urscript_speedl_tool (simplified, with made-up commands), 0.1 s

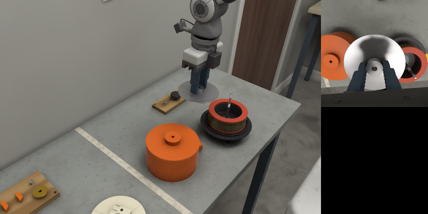R 111 442 681, -2 100 0, 68 1 74, 29. Base. Camera 632, 1 60 80, 100 -1 0

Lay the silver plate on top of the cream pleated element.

speedl(in_tool([-0.137, 0.212, -0.024, 0.00, 0.00, 0.00]), a=5)
rq_move(207)
set_base([0.000, 0.000, 0.00])
